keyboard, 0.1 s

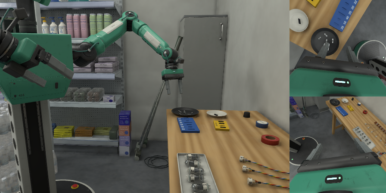R -241 91 596, 55 61 58, 82 -27 -51, 110. L 161 255 1183, 11 92 -37, -96 0 -29, 60. Camera 381, 0 23 97, 100 0 0

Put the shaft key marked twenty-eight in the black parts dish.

esc
